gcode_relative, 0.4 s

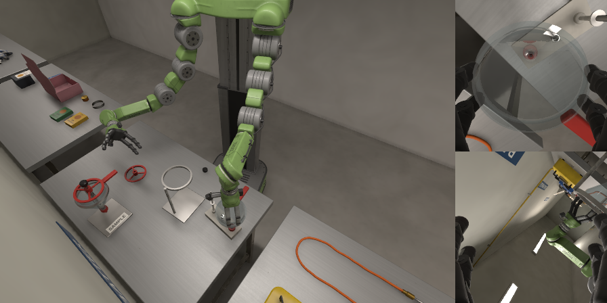R 615 -292 309, 58 82 0, -62 44 -65, 126, tips 19 -74 147, 18 74 147, -18 74 147, -18 -74 147. L 663 258 194, -1 -1 -100, -84 -54 1, 106, tips 19 62 147, 18 -60 147, -18 -60 147, -18 61 147. Base. Camera 1114 478 1073, -62 -30 -73, -40 92 -4

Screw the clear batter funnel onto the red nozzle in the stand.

T1 G91 G1 X0.4 Y-0.1 Z-0.2
T2 G91 G1 X0.1 Y-0.2 Z1.5 A-0.1 B0.0 C-11.4 S90.7
T2 M100 (thumb) 1.5 -2.8 -0.3
T2 M100 (index) -3.0 -0.9 0.0
T2 M100 (ring) -3.0 2.2 0.8
